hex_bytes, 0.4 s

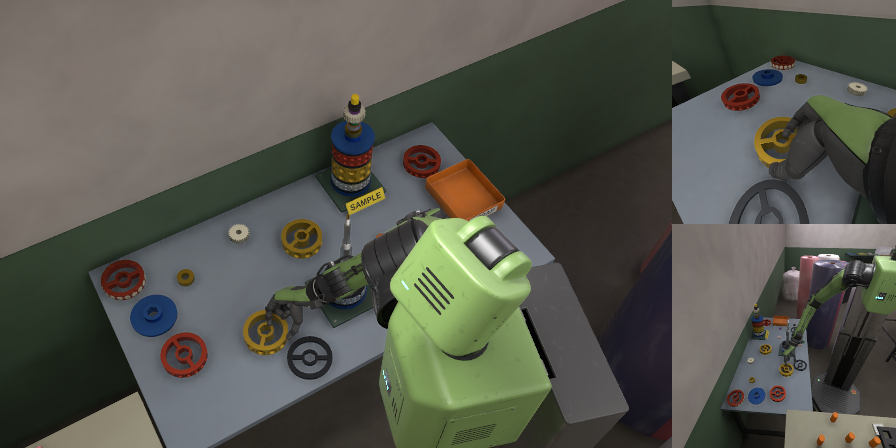R -108 1526 785, -27 85 -45, -79 7 61, 30, tips 15 16 124, 15 77 125, 6 43 74, -10 40 66. Base. Camera 1590, 1 81 58, 100 -2 0

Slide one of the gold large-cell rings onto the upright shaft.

7FD8158097F57F17FDB0B7F37EF8008008218008007FF7F4800800800800800800
